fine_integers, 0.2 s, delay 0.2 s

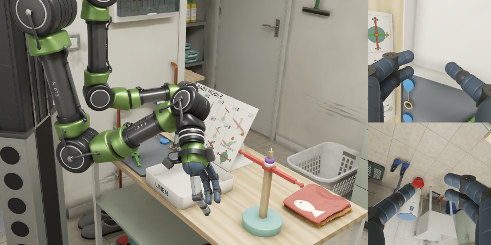R 513 -376 377, 35 -15 -92, 19 98 -9, 38, tips 0 -28 145, 12 27 147, -12 27 146. L 387 356 153, 30 18 -94, -65 -68 -34, 41, tips 0 29 145, 12 -28 147, -12 -28 147. Base. Camera 549 -1253 964, -11 91 -40, 99 13 3
51307,-37617,37669,2432,27555,-1711,3842,0,-2830,14541,1152,2721,14656,-1151,2724,14650,38737,35558,15301,-26305,10747,-3011,4052,0,2937,14529,1151,-2843,14689,-1152,-2806,14664,0,0,0

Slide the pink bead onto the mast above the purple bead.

51311,-37632,37659,2433,27555,-1724,3831,0,-2836,14537,1151,2653,14649,-1152,2739,14647,28008,43256,10847,-24951,14805,-1869,4083,0,2951,14528,1151,-2862,14687,-1151,-2822,14662,15,-5,-4
